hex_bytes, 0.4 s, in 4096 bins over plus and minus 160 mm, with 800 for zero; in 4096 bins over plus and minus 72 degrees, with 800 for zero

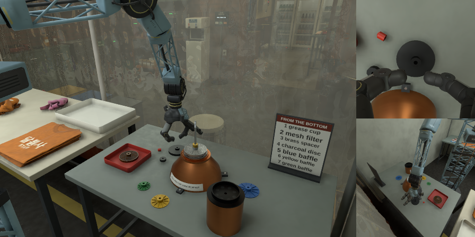R -28 620 1099, 0 100 0, 86 0 51, 26, tips 0 -26 158, 30 119 162, 0 23 160, -30 125 157. Camera 693, -1 42 91, 100 3 0

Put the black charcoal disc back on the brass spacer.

800810964800800800D4980080080080082D7DA800800800800800800
